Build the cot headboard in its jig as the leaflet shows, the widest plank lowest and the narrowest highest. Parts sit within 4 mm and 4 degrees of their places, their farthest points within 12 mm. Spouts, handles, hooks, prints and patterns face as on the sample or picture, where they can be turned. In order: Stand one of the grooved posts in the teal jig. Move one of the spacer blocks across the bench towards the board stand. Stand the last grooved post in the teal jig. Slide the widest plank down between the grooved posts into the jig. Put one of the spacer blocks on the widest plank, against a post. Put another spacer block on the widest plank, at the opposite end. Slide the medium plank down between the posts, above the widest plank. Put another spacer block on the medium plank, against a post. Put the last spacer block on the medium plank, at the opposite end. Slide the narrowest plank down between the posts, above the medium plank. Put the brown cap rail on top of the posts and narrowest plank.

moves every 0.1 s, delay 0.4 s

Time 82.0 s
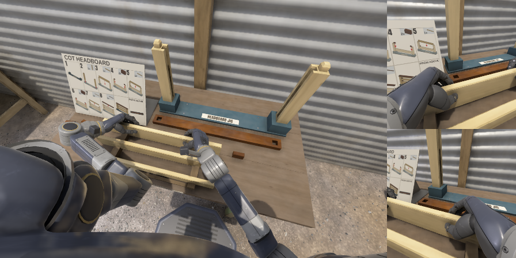C557 R491650333445577531523478595011t516535623i520562625m504560625r487558622l472559610e556633227 L432650348564577501476521405011t517465623i521438625m504439625r487441622l473440609e451629278

R501471499 L502471500
R507470503 L508470503r501509496
R515470507 L515470506
R522465510 L522465510
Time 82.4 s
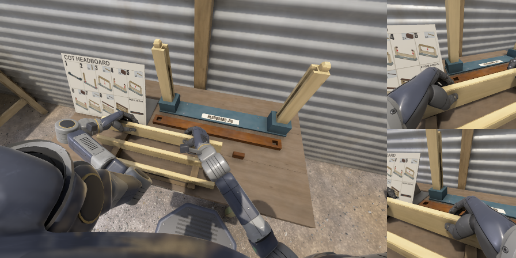C557 R491644333444577531523478595011t517534623i522561625m506559625r487557622l472557609e556633228 L432645347564577501476521405011t517465623i522438625m503440625r487441622l473441609e451629279

R527458513 L527458513
R529454514t505546471l502497499 L529454514
R529454514 L530454514
R528454514 L529454513e503490518
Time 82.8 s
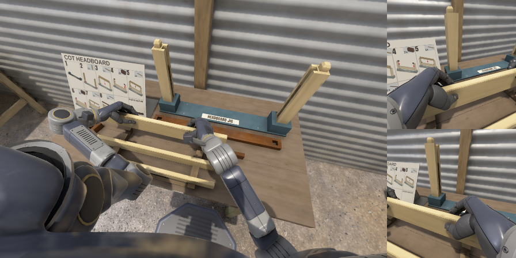C557 R495632335444577531523479595011t517534623i522561625m506559625r487557622l472557609e556633232 L436632350564577501476521405011t517465623i522438625m503440624r487442622l473441609e451628282

R528453514 L529453513e500489519
R529453514 L529453514e497488521
R529454515 L530454514e498486523
R530455516 L531455514501499499500e497484522
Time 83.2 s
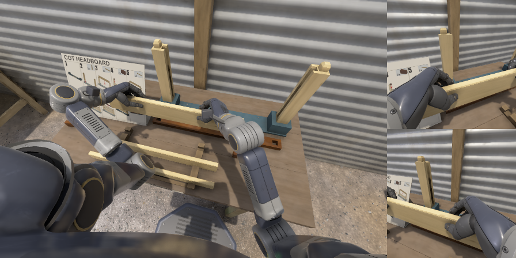C557 R509610342444577531523478595011t517534623i522561625m506559625r487557622l473557609e556630248 L450610357563577501476521405011t516465623i522438625m503440624r487442622l473441609e453624291

R532456516 L533456515t504455471m501514494e500482524
R533458516 L534458516e507478526
R534459517 L536460517
R536461519 L537461517
